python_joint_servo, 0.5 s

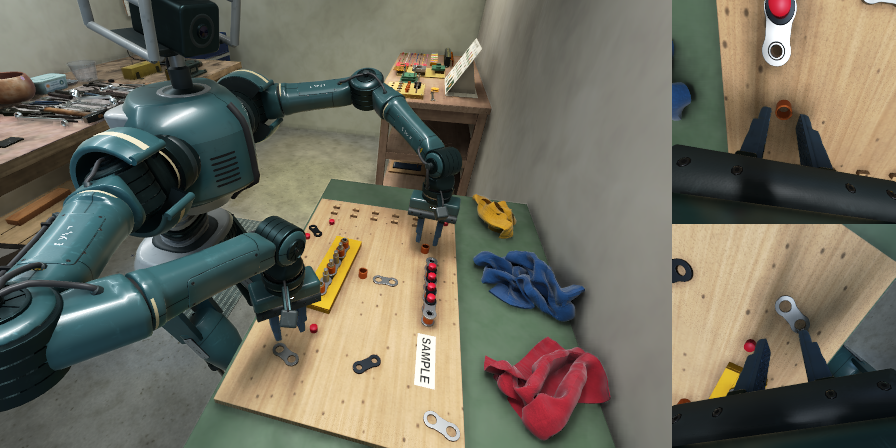R joints 107 68 -116 135 -92 78 -64, 318 -249 918, -1 0 -100, -77 -63 0, 35. L joints 100 16 -117 69 -72 72 -49, 557 98 909, 0 0 -100, -99 11 0, 31. Torso joints 383. Base. Camera 492 -609 1444, -19 78 -59, 97 24 1
right.servo_j([1.864, 1.182, -2.027, 2.349, -1.614, 1.364, -1.111])
right.gripper.move(0.035)
left.servo_j([1.751, 0.285, -2.035, 1.211, -1.249, 1.251, -0.847])
left.gripper.move(0.031)
torso.move(0.383)
base.move(0.000, 0.000, 0.000)

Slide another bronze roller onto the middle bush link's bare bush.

right.servo_j([1.814, 1.259, -2.057, 2.338, -1.687, 1.338, -1.550])
left.servo_j([1.740, 0.283, -2.038, 1.208, -1.255, 1.240, -0.846])
